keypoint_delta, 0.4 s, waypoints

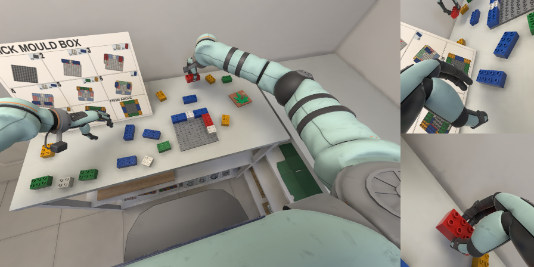R -16 457 553, 0 100 1, -39 -1 92, 26, tips 13 20 104, 19 58 105, 5 58 105. L -317 442 249, 0 100 0, -50 0 -87, 46, tips 13 -10 104, 20 -69 105, 6 -69 106. Base. Head -15 53. Camera 529, 4 87 49, 100 -4 0

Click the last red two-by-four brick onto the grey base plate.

R485498424503500518492501474t503529489i499484495m500487495 L500500500497500496502500504t500501500i500500500m500500500 B500500500
